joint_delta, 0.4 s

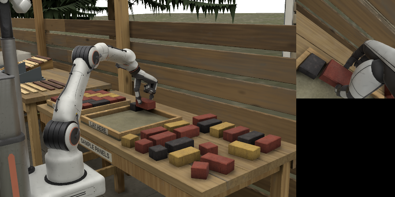R joints -33 33 71 -40 55 30, 725 362 94, -1 -1 -100, 100 2 -1, 32, tips 23 29 177, 22 102 178, 9 64 89, -14 61 80, -31 59 72. Torso joints 352. Base. Camera -466 -1337 630, 56 79 -25, 81 -59 -3

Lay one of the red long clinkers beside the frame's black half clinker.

R499516520497458533485t504539489i504464489m500500500r500500499l501500500 B500500500
